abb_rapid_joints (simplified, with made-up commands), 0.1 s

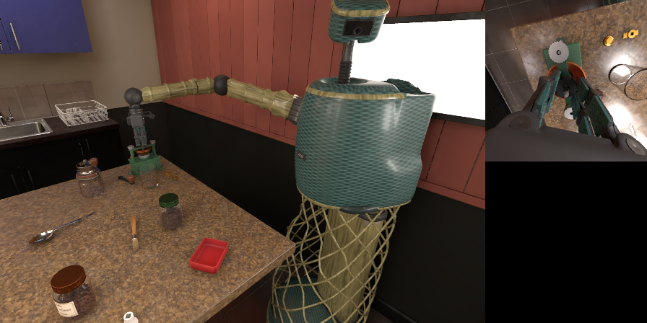R joints 108 59 69 77 100 87 -160, 827 -555 170, 0 0 -100, 8 100 0, 32. Torso joints 806. Base. Camera 730 838 637, -29 -86 -41, -95 32 0
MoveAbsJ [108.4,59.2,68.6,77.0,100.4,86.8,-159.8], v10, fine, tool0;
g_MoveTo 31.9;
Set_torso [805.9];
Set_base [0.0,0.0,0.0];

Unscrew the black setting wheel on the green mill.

MoveAbsJ [108.3,59.1,68.6,76.6,100.4,86.9,-163.0], v20, fine, tool0;
g_MoveTo 0.0;
